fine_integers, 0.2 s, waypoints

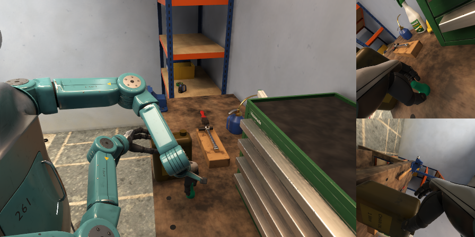R 390 309 169, 88 22 -42, -21 98 8, 75, tips 13 1 124, 19 91 125, 3 91 125. L 511 201 41, 0 0 -100, -45 -89 0, 35, tips 16 -21 124, 24 -71 125, 7 -71 125. Camera 391 -407 652, 12 87 -47, 99 -14 -2
39016,30859,16862,-1591,20032,2115,7507,1349,106,12412,1949,9077,12528,282,9150,12527,51075,20058,4066,30549,-7306,-15,3497,1558,-2110,12436,2443,-7134,12536,678,-7080,12539

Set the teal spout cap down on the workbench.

36625,30199,18662,-1592,20027,2109,9600,1449,-1194,12312,2049,10477,12428,382,10650,12527,51144,19464,8567,30895,-7391,57,5258,1562,-1291,12435,2343,-8054,12534,677,-8080,12536
